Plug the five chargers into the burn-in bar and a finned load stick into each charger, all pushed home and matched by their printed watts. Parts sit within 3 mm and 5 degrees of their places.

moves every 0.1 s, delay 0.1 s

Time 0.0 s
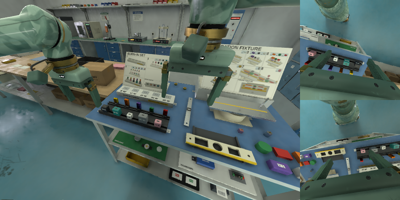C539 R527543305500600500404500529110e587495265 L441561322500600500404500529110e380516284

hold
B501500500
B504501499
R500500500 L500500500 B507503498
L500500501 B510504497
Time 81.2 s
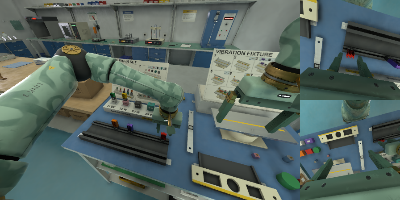C539 R567557293500600500404500529110e619506244 L517604317499600500404499527045e450524320

L500523501
L500519500
L500515499
L499512499
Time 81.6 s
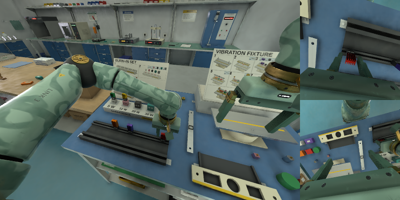C539 R567557293500600500404500529110e619506244 L517614318499600500404499527045e452530321

hold
L500501500
hold
L500500499500501500460
L500500499500501500460
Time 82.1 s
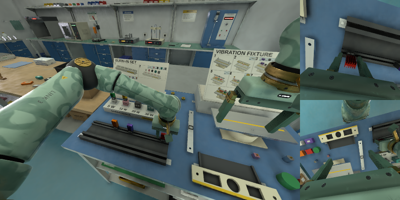C539 R567557293500600500404500529110e619506244 L517616318499600500404499527045e452533321

L500499500500500500460
L500499500
hold
hold
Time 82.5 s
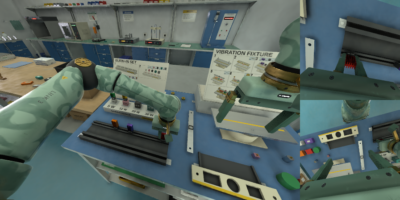C539 R567557293500600500404500529110e619506244 L517616318499600500404499528025e452533321

L500490499
L498480501
L491472512
L482469523
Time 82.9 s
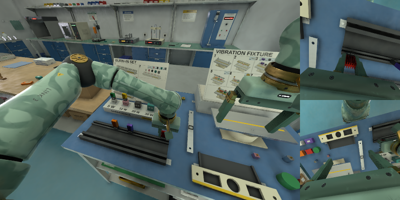C539 R567557293500600500404500529110e619506244 L517610319499600500404499528025e451530321

L475471532
L472475538
L471479540
L471481541
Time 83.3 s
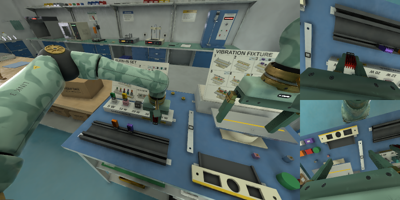C539 R567557293500600500404500529110e619506244 L506599333499600500404499528025e440524320

L470482541
L470482541
L470483541
L471485542
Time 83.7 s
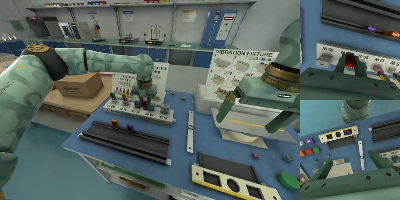C539 R567557293500600500404500529110e619506244 L493591351499600499404499528025e431524319

L473490543501500500500
L477497540
L486508530
L495516518
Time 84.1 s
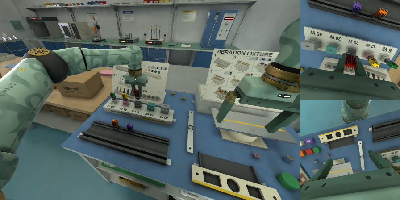C539 R567557293500600500404500529110e619506244 L482588369499600499404500528025e430526320

L499517508
L500513502
hold
hold
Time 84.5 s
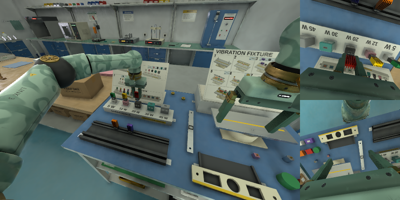C539 R567557293500600500404500529110e619506244 L481595372499600499404499528025e432531321

hold
L501505500
L501510501
L501510500
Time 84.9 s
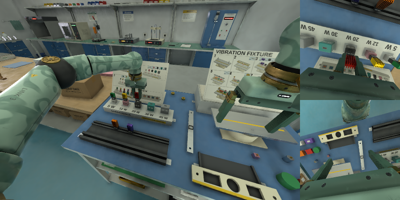C539 R567557293500600500404500529110e619506244 L481596373499600499404499528025e432531321

L500508500
L500510500
L500513500
hold
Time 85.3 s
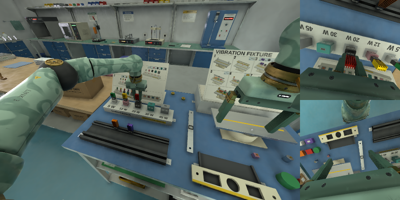C539 R567557293500600500404500529110e619506244 L481599373499600500404499528025e433533322

L500507500
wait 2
L500503500
L500499500
hold
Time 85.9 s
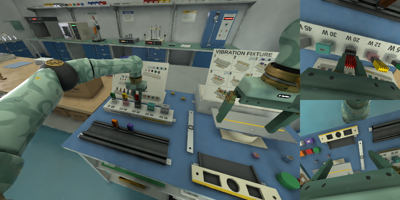C539 R567558293500600500404500529110e619506244 L481600373498600500404499528025e433534321

L501498499
hold
hold
L500498500500500499520
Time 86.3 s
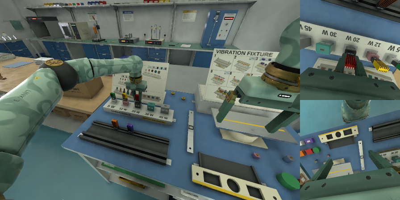C539 R567557293500600500404500529110e619506244 L481600372498600500404499528025e433534321

hold
L500499499
L500500499
L500499498
L498496491
